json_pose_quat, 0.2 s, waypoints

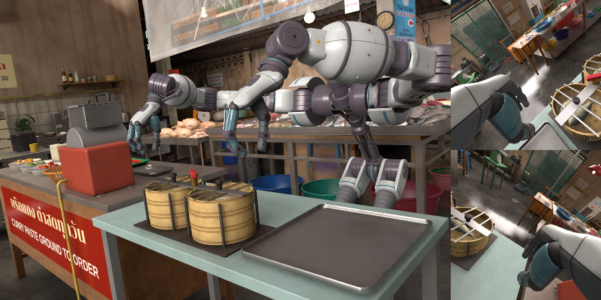R 881 -381 214, 0 0 -100, 100 0 0, 34, tips 21 31 153, 30 85 154, 6 85 154. L 983 204 254, 0 0 -100, -97 24 0, 43, tips 22 -26 153, 30 -89 155, 6 -89 154. Base. Camera 1598 749 379, -69 -71 -15, -70 71 -11
{"right": {"position": [0.881, -0.381, 0.214], "rotation": [0.002, -0.708, -0.707, 0.001], "gripper": 0.034, "thumb": [0.021, 0.031, 0.153], "index": [0.030, 0.085, 0.154], "middle": [0.006, 0.085, 0.154]}, "left": {"position": [0.983, 0.204, 0.254], "rotation": [0.001, 0.615, -0.788, 0.000], "gripper": 0.043, "thumb": [0.022, -0.026, 0.153], "index": [0.030, -0.089, 0.155], "middle": [0.006, -0.089, 0.154]}, "base": [0.000, 0.000, 0.000]}

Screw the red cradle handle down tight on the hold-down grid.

{"done": true}
